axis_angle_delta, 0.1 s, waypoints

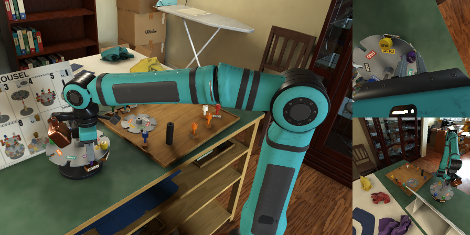R 508 317 927, 0 0 -100, -92 38 0, 22. Camera -179 600 1523, 62 -58 -53, -65 -76 7

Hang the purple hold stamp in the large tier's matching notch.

position: 0.0 0.0 0.0; rotation: 0.13 -0.54 -0.83 0.2; gripper: 4.2
